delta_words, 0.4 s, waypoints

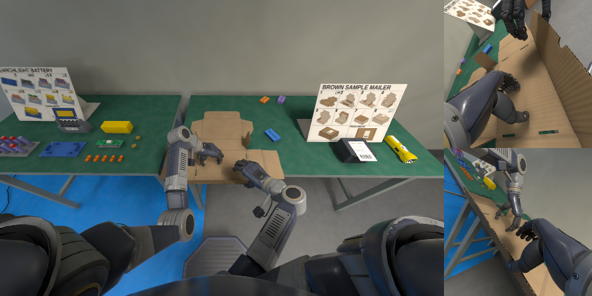R 80 576 288, -29 89 36, -55 -46 70, 65, tips 16 4 124, 21 84 125, 4 84 125, -12 85 122, -28 87 109. L -53 629 387, -3 100 0, -97 -3 -23, 60, tips 15 -9 124, 21 -83 125, 4 -84 125, -12 -85 122, -28 -87 109. Base. Head 0 53. Camera 647, 0 79 61, 100 0 0

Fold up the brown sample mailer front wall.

R right 3 up 1 away 64 tipnear 12 cw 9 tipright 8 close 17t497511499r500500500 L left 1 down 8 near 2 tipnear 1 tipleft 1 open 2t501500500i500497501m499498501r500500500 B500500500 E499500
